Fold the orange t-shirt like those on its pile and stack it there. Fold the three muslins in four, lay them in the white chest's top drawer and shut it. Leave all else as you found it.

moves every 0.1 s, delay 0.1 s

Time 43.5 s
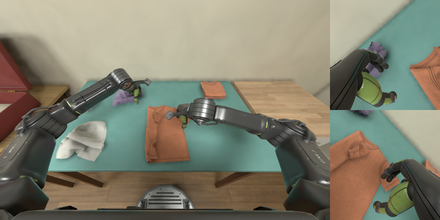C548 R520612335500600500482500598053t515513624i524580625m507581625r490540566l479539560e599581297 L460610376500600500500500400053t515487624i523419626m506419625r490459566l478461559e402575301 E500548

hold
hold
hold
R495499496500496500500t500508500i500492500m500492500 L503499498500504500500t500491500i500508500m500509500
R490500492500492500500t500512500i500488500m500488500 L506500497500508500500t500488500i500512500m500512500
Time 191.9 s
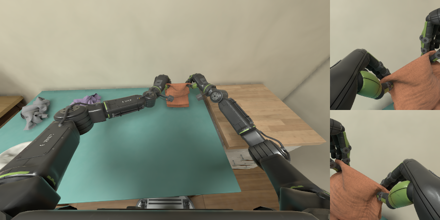C548 R535600403456565562478425562004t516534625i520553626m503552627r488547622l473549609e591601288 L505600401537564567486575436002t517465624i522448626m504448626r487453622l472451609e421578309 E500548

R497467514497500499500 L497467513497500501500
R496468508497500498500 L496468508496500501500e503466508
R495467502496500498500 L495467503495500501500e499463505
R491465495494500498500 L492465496493500501500e493459501
R487464488492501497500e497489508 L488464488491500502500e489453497
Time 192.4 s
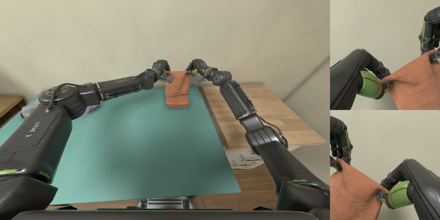C548 R533583408458571557475431568004t516534625i520553626m503552626r488547622l473549609e587592297 L503583406536570561484569430002t517465624i522448626m504448626r487453622l472451609e422560312 E500548

R484470483491501496500e496484511 L484470483490500503500e486454493
R483478481490500496500 L483479480490500503500e486461491
R484486480490500497500 L483487480490500502500e487468490
R485496479491500497500 L485496480490500502500
R485497478491500497500 L486497478491500502500
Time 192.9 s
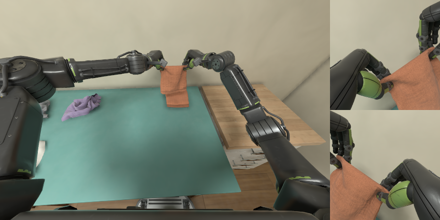C548 R525572398463582543472446579004t516534625i520553626m503552626r488547622l473549609e586584303 L495572397532582547481555418002t517465624i522448626m504449626r487453622l472451609e414538309 E500548

R485498477491500497500 L486498476491500502500
R485498475492499497500 L485498475491500502500
R485498473492499497500 L485498473491500502500
R485499471491500497500 L486499471491500502500e488484487
R485500470491500497500 L486500470491500502500
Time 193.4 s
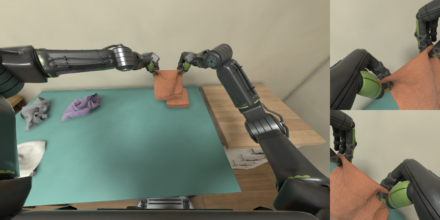C548 R518572386467589531470459586003t516534625i520553626m503552626r488547622l473549609e585583304 L488572384530589535480541411002t516466624i522448626m504449626r487453622l472451609e406530302 E500548

R485500468492500497500 L485500468491501502500
R485500466492500497500 L485501467491501502500
R485501465492500497500 L486501465492500502500
R485502464492499497500 L486502463492500503500e485492483
R488502469493499497500e499493503 L488502469493500502500
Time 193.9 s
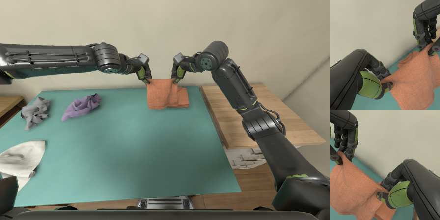C548 R509573366473595516468476592003t516534625i520552626m503552626r488547622l473549609e583581306 L479573364526595519479525405002t516466624i522448626m504449626r487453622l472451609e397525293 E500548

R492501476495500498500e501491503 L491501477495500501500
R496500486497500499500 L496501486497500501500
hold
hold
hold
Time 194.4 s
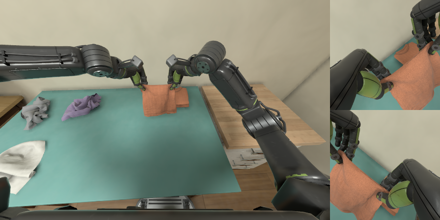C548 R506574358475596510467482593003t516533625i520552626m503552626r488547622l473549609e582579307 L476574356525596513479518404002t516466624i522448626m504449626r487453622l472451609e392523288 E500548

hold
hold
R501499500 L501498498
R502499500
hold
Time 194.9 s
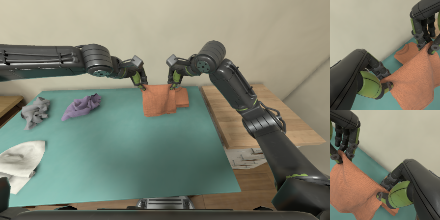C548 R506574358475596510467482593003t516533625i520552626m503552626r488547622l473549609e582579307 L476574356524596513478518404002t516466624i522448626m504449626r487453622l472451609e392523288 E500548

hold
hold
B496501501
B485502506
B470504512
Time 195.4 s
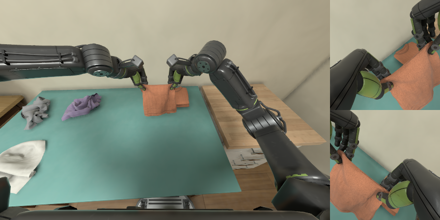C548 R506575357475596509467483593003t516533625i520552626m503552626r488547622l473549609e582579306 L476575355524596512478518404002t516466624i522448626m504449626r487453622l472451609e392523288 E500548

B458506516
B456507516
B463506513
B477504508
hold
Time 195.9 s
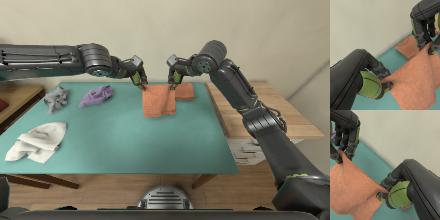C548 R506573358475596511467481592003t516533625i520552626m503552626r488547622l473549609e584579311 L476573356525596514478519404002t516466624i522448626m504449626r487453622l472451609e393523293 E500548

hold
hold
hold
hold
hold
